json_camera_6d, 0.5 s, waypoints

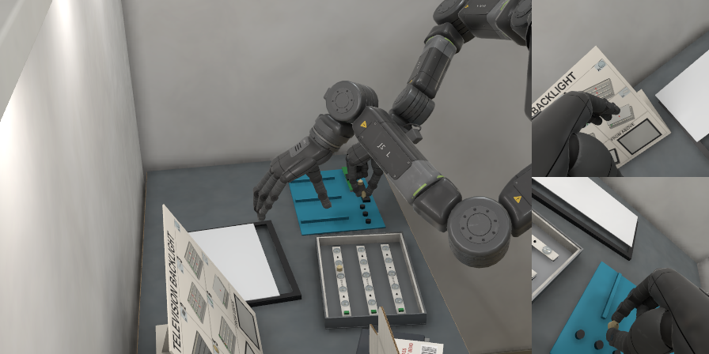R 218 31 1986, 1 89 45, -100 4 -6, 0, tips 15 35 124, 17 56 125, 7 45 63, -10 43 56, -22 42 51. L 50 50 1582, 5 89 46, 99 -9 5, 96, tips 15 12 123, 21 -106 124, 4 -106 125, -13 -107 122, -28 -104 102. Base. Camera 1827, -5 -89 -46
{"right": {"position": [0.218, 0.031, 1.986], "rotation": [0.071, 0.453, -0.889, -0.997, 0.040, -0.059], "gripper": 0.000, "thumb": [0.015, 0.035, 0.124], "index": [0.017, 0.056, 0.125], "middle": [0.007, 0.045, 0.063], "ring": [-0.010, 0.043, 0.056], "little": [-0.022, 0.042, 0.051]}, "left": {"position": [0.050, 0.050, 1.582], "rotation": [-0.088, -0.452, 0.888, 0.995, -0.086, 0.054], "gripper": 0.096, "thumb": [0.015, 0.012, 0.123], "index": [0.021, -0.106, 0.124], "middle": [0.004, -0.106, 0.125], "ring": [-0.013, -0.107, 0.122], "little": [-0.028, -0.104, 0.102]}, "base": [0.000, 0.000, 0.000]}

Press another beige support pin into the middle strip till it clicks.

{"right": {"position": [0.203, 0.117, 1.830], "rotation": [0.033, 0.453, -0.891, -0.999, 0.026, -0.024], "gripper": 0.000, "thumb": [0.018, 0.051, 0.119], "index": [0.019, 0.042, 0.120], "middle": [0.007, 0.045, 0.063], "ring": [-0.010, 0.043, 0.055], "little": [-0.022, 0.042, 0.051]}, "left": {"position": [0.049, 0.050, 1.582], "rotation": [-0.087, -0.453, 0.887, 0.995, -0.086, 0.054], "gripper": 0.096, "thumb": [0.015, 0.012, 0.123], "index": [0.021, -0.106, 0.124], "middle": [0.004, -0.106, 0.125], "ring": [-0.013, -0.107, 0.122], "little": [-0.028, -0.104, 0.102]}, "base": [0.000, 0.000, 0.000]}
